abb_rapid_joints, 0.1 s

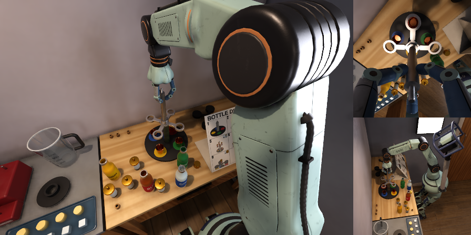R joints -6 16 82 0 75 168, 498 53 331, 0 1 -100, -95 -31 0, 15, tips 0 -16 145, 14 8 145, -14 8 146. Torso joints 282. Base. Camera 46 179 712, 63 -26 -73, -39 -92 0
MoveAbsJ [-5.9,15.6,82.4,-0.2,74.6,167.9], vmax, fine, tool0;
g_MoveTo 15.5;
Set_thumb [0.0,-15.8,145.2];
Set_index [13.6,7.6,145.4];
Set_middle [-13.7,7.9,145.6];
Set_torso [282.0];
Set_base [0.0,0.0,0.0];

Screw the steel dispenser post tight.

MoveAbsJ [-6.0,15.5,82.2,-0.3,74.9,167.7], vmax, fine, tool0;
g_MoveTo 0.6;
Set_thumb [0.0,-6.8,140.2];
Set_index [-0.4,1.7,137.4];
Set_middle [-0.8,-0.2,137.7];
Set_base [-0.1,0.0,0.0];
